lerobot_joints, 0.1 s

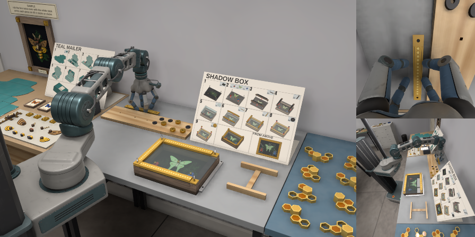R joints -38 13 73 33 0 74 -125, 687 330 23, 0 0 -100, -86 50 0, 50, tips 0 -35 158, 35 0 157, 0 34 158, -35 0 157. Torso joints 576. Base. Camera -345 -940 846, 62 62 -48, 69 -72 -4
{"j1.pos": -37.7, "j2.pos": 13.0, "j3.pos": 73.0, "j4.pos": 33.4, "j5.pos": -0.1, "j6.pos": 73.9, "j7.pos": -125.1, "grip.pos": 31, "thumb_x.pos": 0.0, "thumb_y.pos": -34.9, "thumb_z.pos": 157.6, "index_x.pos": 34.9, "index_y.pos": 0.0, "index_z.pos": 157.2, "middle_x.pos": 0.0, "middle_y.pos": 34.4, "middle_z.pos": 157.5, "ring_x.pos": -34.8, "ring_y.pos": 0.0, "ring_z.pos": 157.3, "t1.pos": 576.3, "forward.pos": 0.0, "left.pos": 0.0, "turn_left.pos": 0.0}

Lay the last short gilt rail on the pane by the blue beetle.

{"j1.pos": -38.2, "j2.pos": 13.6, "j3.pos": 73.3, "j4.pos": 33.4, "j5.pos": 0.0, "j6.pos": 73.5, "j7.pos": -125.4, "grip.pos": 31, "thumb_x.pos": 0.0, "thumb_y.pos": -34.6, "thumb_z.pos": 157.3, "index_x.pos": 35.2, "index_y.pos": 0.0, "index_z.pos": 157.3, "middle_x.pos": 0.0, "middle_y.pos": 34.3, "middle_z.pos": 157.6, "ring_x.pos": -35.5, "ring_y.pos": 0.0, "ring_z.pos": 157.1, "t1.pos": 576.1, "forward.pos": 0.0, "left.pos": 0.0, "turn_left.pos": 0.0}
